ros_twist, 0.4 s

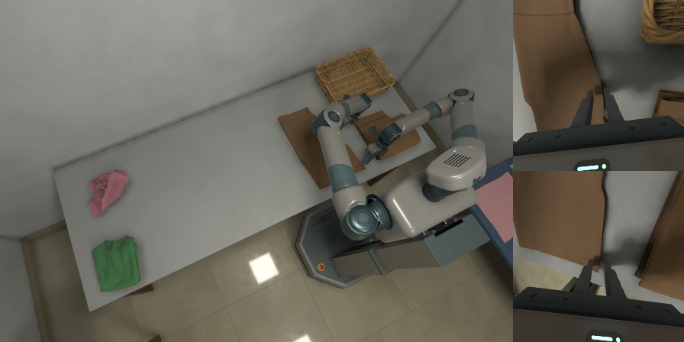R 333 -154 38, -14 25 -96, 2 -97 -26, 25. L 568 -114 38, 0 25 -97, 20 -95 -25, 25. Base. Camera 84 663 1519, 29 -17 -94, -43 -90 3

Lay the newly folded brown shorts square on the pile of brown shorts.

right_twist: {linear: {x: 0.027, y: -0.019, z: 0.099}, angular: {x: -0.36, y: -0.07, z: 0.39}}
right_gripper: {position: 0.035}
left_twist: {linear: {x: -0.010, y: 0.019, z: 0.098}, angular: {x: -0.41, y: 0.05, z: -0.37}}
left_gripper: {position: 0.035}
cmd_vel: {linear: {x: 0.000, y: 0.000}, angular: {z: 0.000}}
